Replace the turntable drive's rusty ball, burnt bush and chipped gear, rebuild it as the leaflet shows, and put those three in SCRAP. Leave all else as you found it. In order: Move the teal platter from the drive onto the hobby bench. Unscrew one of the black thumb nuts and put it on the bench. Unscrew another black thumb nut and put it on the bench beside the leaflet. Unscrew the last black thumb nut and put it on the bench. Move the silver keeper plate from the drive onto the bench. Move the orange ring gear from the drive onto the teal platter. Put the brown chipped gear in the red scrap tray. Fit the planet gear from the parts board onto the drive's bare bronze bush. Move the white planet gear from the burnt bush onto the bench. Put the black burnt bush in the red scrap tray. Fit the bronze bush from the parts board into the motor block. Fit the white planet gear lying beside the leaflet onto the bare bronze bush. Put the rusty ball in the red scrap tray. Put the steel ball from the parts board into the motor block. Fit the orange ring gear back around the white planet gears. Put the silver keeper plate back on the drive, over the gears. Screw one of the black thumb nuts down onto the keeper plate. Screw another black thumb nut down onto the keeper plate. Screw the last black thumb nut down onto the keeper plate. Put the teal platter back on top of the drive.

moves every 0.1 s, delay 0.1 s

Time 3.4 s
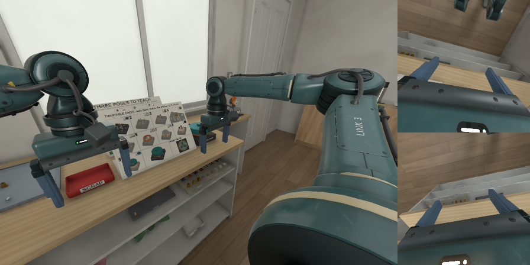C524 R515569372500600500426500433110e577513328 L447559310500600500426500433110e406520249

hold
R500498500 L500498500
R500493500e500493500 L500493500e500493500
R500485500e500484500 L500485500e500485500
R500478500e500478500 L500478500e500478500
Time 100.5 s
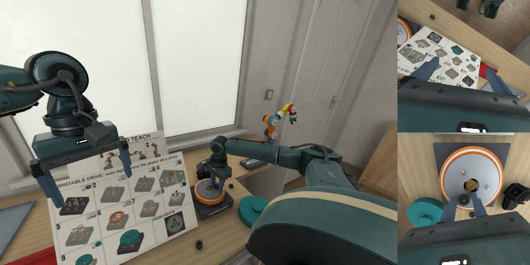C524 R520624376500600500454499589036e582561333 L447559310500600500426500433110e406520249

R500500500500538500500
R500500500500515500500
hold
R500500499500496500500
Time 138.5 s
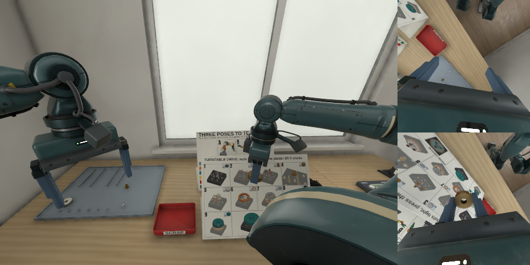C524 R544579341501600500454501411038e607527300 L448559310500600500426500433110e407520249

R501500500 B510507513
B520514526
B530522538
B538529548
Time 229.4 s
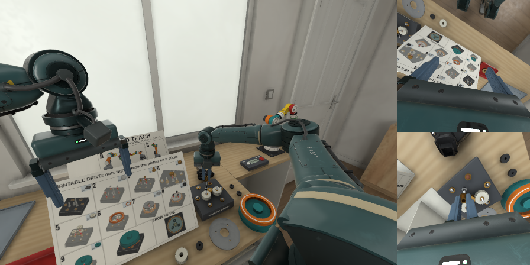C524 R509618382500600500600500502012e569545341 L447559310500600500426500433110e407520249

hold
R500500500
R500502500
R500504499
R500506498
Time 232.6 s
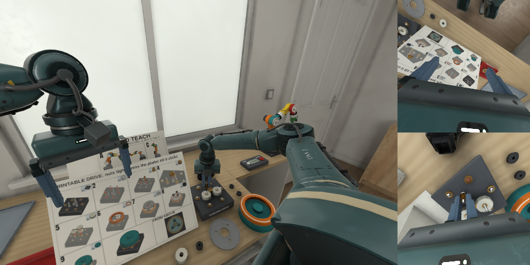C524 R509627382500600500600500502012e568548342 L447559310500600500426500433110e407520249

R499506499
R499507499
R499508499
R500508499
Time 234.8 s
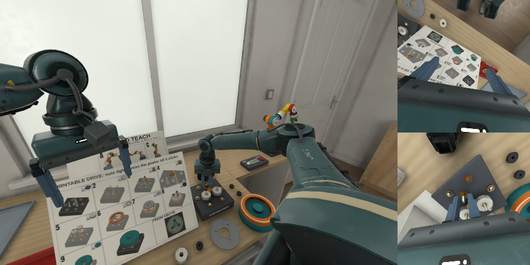C524 R509623382500600500600500502019e569547341 L447559310500600500426500433110e407520249

R497460493500495500500
R492457480500486500500
R487457466500477500500
R482469453500468500500e504489497
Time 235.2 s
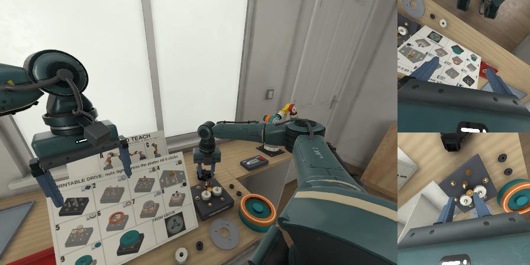C524 R507606376500600500599500516052e573543340 L447559310500600500426500433110e407520249

R479484444500462500500
R478496440499458499500
R478500439499458499500
R477501439499458500500
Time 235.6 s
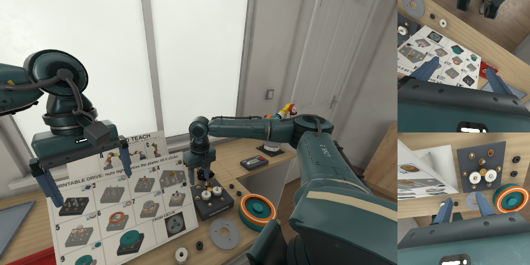C524 R499600354500600501576499565054e572541340 L447558310500600500426500433110e407520249

R476503439499458500500
R477513441499460500500e473496511
R480526446499463500500e468499511
R485542459499472500500
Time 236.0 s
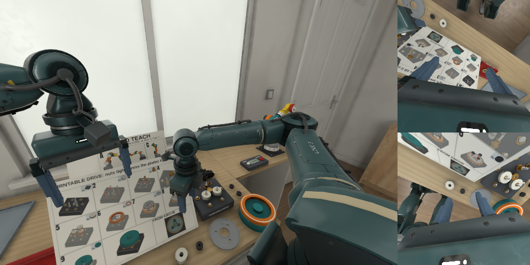C524 R489603329500600501528499596054e561540344 L448559310500600500426500433110e407520249

R490554473500482500500
R495561487500491501500
R498560495
R500549499
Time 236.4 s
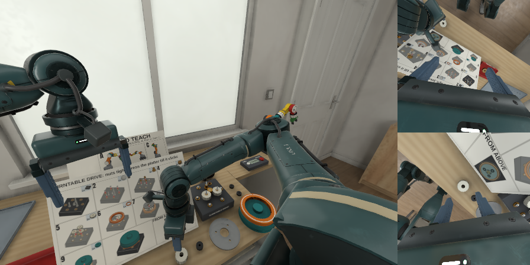C524 R486625320500600501504499600054e551549347 L447559310500600500426500433110e407520249

R500536500500500500500
R500519500e495505501
hold
R500500501
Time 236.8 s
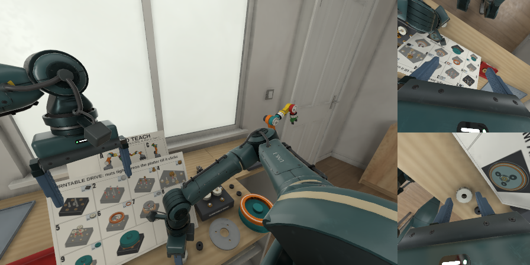C524 R486637319500600500504500600054e549553347 L447559310500600500426500433110e407520249

hold
hold
hold
R500509500
R501516500499500500500
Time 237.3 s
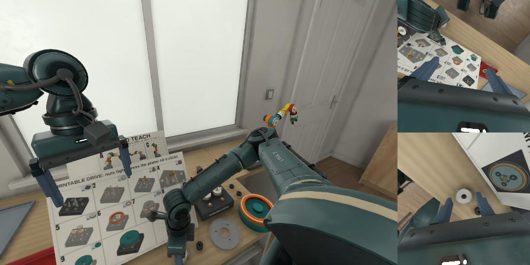C524 R486637320500600501504499600054e549553347 L447558310500600500426500433110e407520249

R501516500
R500509500500500500478
hold
hold
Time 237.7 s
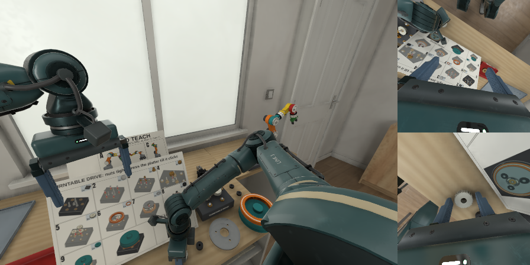C524 R486643319500600500504500600048e548555347 L447558310500600500426500433110e407520249

hold
hold
hold
R500499501500500500492
R500494501
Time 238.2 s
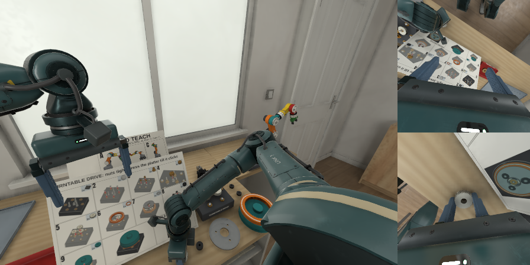C524 R486643319500600500504500600038e548555347 L447558310500600500426500433110e407520249

R500487500
R500473500
R500460500
R500447501
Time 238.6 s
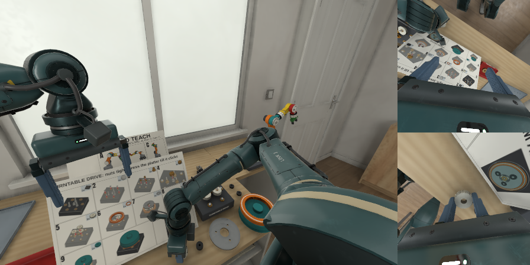C524 R486632320500600500504500600038e551551347 L447558310500600500426500433110e407520249

R501439502500501500500
R504436509500505500500e519473495
R507440519499509500500e524476493
R513452535499517500500e529485490
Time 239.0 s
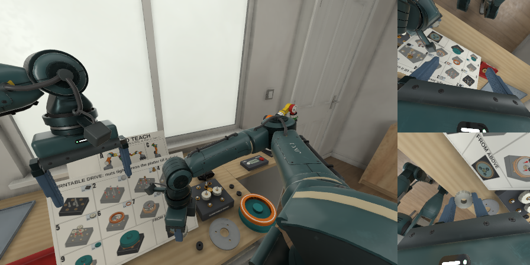C524 R487608324499600500511500599038e559541345 L447559310500600500426500433110e407520249

R518468549499524499500e531493489
R522484558500529499500
R523494562500530499500
R524499563500531499500
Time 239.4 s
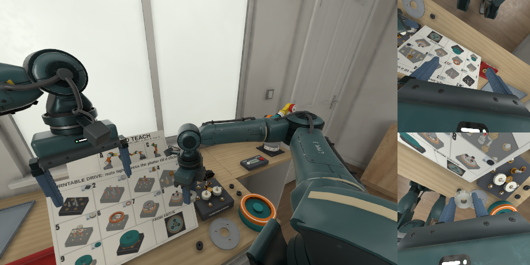C524 R496598346500600499547501588038e571540340 L447558310500600500426500433110e407520249

R523501564500531500500
R523506562501530500500
R523513560501529499500
R519528551501525499500e494503503
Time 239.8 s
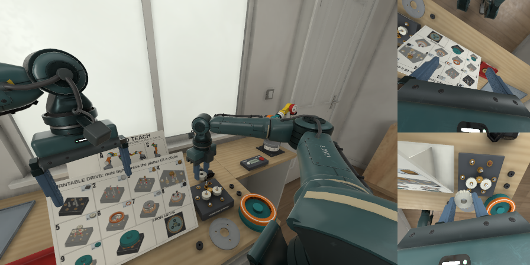C524 R504599368499600499576501565038e573542339 L447558310500600500426500433110e407520249

R514542540501520499500
R508544524501512500500
R504537511501505500500
R501522503
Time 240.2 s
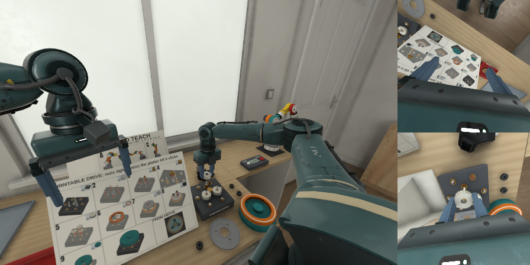C524 R509616382500600499590501544038e570545341 L447558310500600500426500433110e407520249

hold
hold
hold
R500501500
R499503500
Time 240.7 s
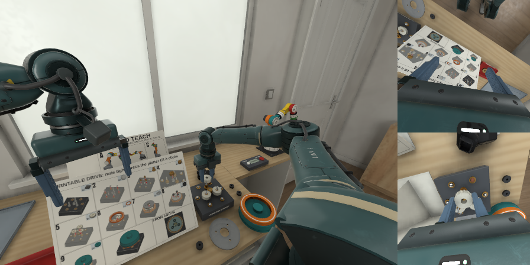C524 R509618382500600499590500544038e570545341 L447558310500600500426500433110e407520249

R499505500
R499506500
R500506500
R500505500
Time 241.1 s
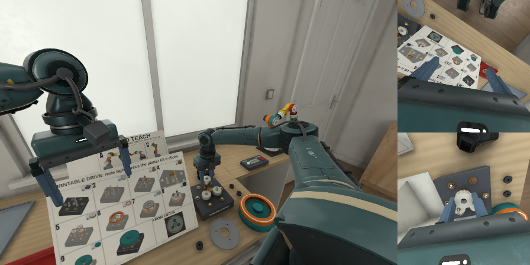C524 R509620382500600499590501544038e569546342 L447558310500600500426500433110e407520249

R500505500
R500506500
R500506500
R500506500
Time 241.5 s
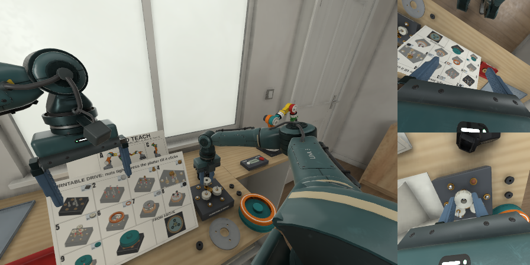C524 R509622382500600499590500544038e569547342 L447558310500600500426500433110e407520249

R500505500501500500500
R500505500
R500506500
R500506501
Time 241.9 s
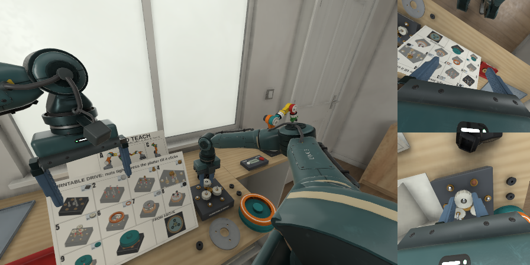C524 R509625382500600500590500544038e568547342 L447558310500600500426500433110e407520249

R500506500
R500508500
R500501501
hold
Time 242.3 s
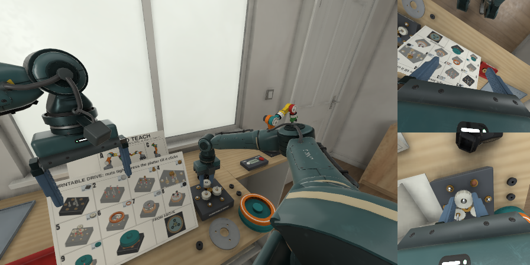C524 R509625383500600501590500544038e568548342 L447558310500600500426500433110e407520250

hold
hold
hold
hold
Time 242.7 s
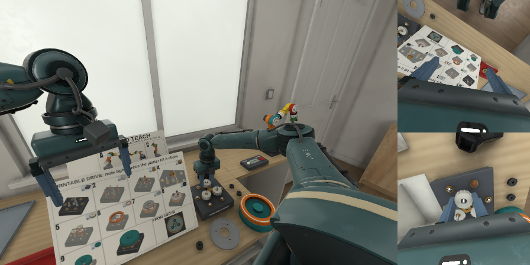C524 R509625383500600500590500544038e568548342 L447558310500600500426500433110e407520249

R500502499
R500503499
R500503500
hold
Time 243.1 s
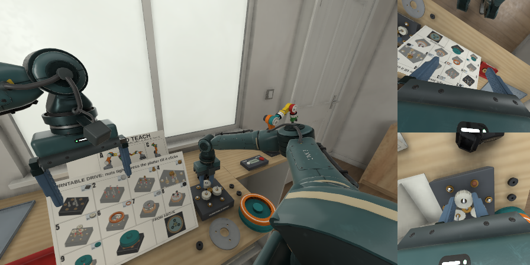C524 R509626383500600500590500544038e568548342 L447558310500600500426500433110e407520249

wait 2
R500501500
R500503500
R500505500
R501506500
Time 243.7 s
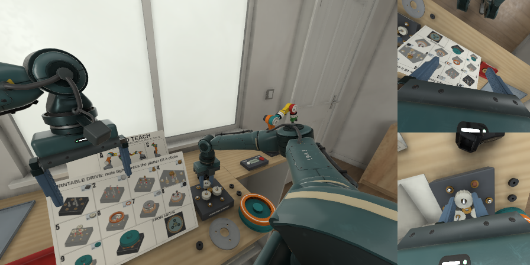C524 R509627383500600500590500544038e568548342 L447558310500600500426500433110e407520249

R500506500
R500506499
R500506499
R500507499
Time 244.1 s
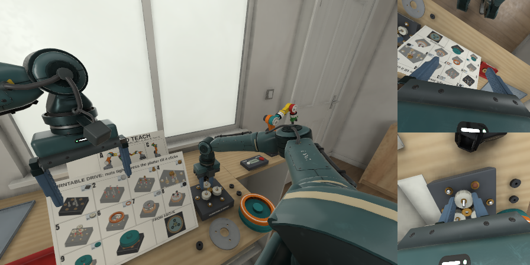C524 R509629383500600500590500544038e567549342 L447558310500600500426500433110e407520249

R500500500
hold
hold
hold
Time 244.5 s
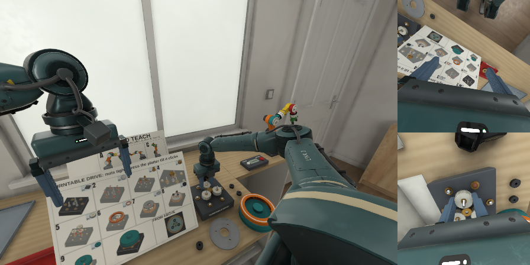C524 R509629383500600500590500544038e567549342 L447558310500600500426500433110e407520249

hold
hold
R500500500500500500510
R500500500500500500508
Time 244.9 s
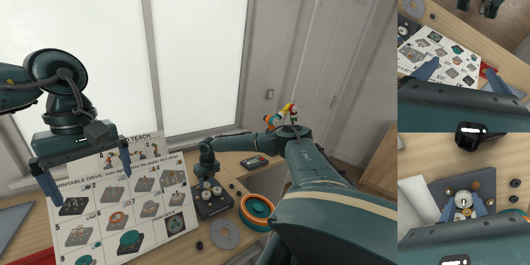C524 R509629383500600500590500544041e567549342 L447558310500600500426500433110e407520249

hold
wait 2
R500496500
R500490500
R500481500
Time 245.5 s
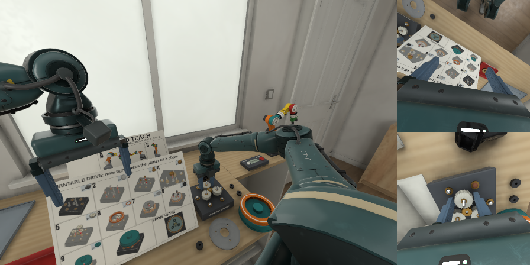C524 R509628383500600500590500544046e568548342 L447558310500600500426500433110e407520249

R501475500500501500473
R503478504500508500500
R505486509499518500500
R508494514499526500500
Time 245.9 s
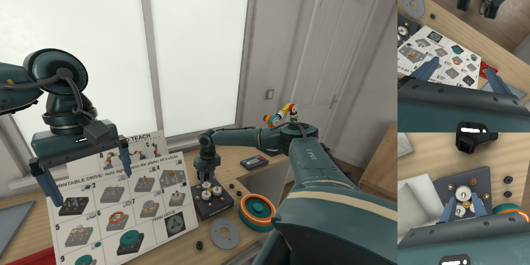C524 R510619384500600500593500537027e569547341 L447558310500600500426500433110e407520249

R509496517500530500500
R508499514500527500500
R506501510500519500500
R503502506500510499500e497498501
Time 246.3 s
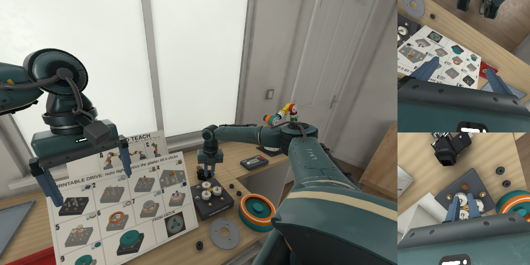C524 R513618389499600500600501499019e569547342 L447558310500600500426500433110e407520249

Re497496500
R500500500500501500500
hold
R500501500
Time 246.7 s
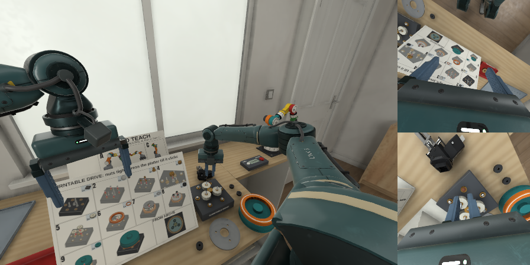C524 R514618391500600500600500493019e568546342 L447559310500600500426500433110e407520249

R500514500
R500528500
R500532500501500500500
R500526501
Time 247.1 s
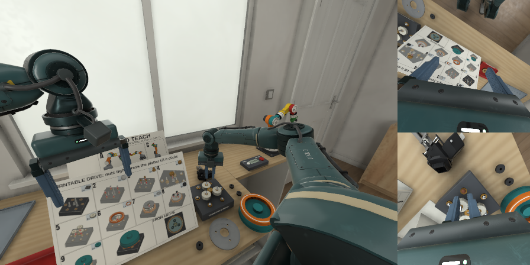C524 R514626390500600499600500493019e567549342 L447558310500600500426500433110e407520249

R500516501
R500509500500500500490
hold
hold
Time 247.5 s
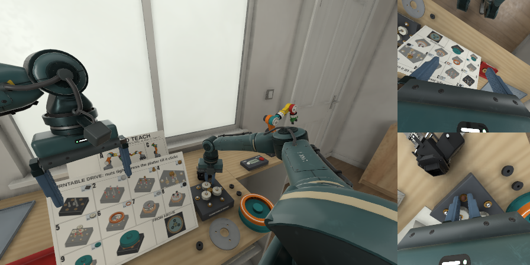C524 R514632391500600500600500493011e565551343 L447558310500600500426500433110e407520249

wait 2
R500498500
R500494500
R500487500
R500482500
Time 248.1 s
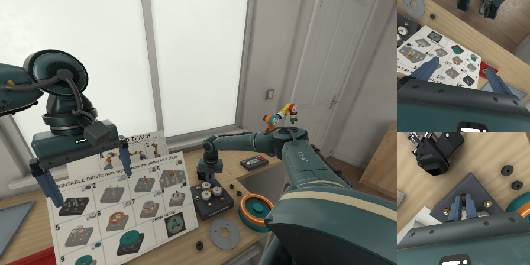C524 R514630390500600500600500493011e566550343 L447559310500600500426500433110e407520249

R500476500
R500471499
R498466490
R495464479e513488494 Le500501500
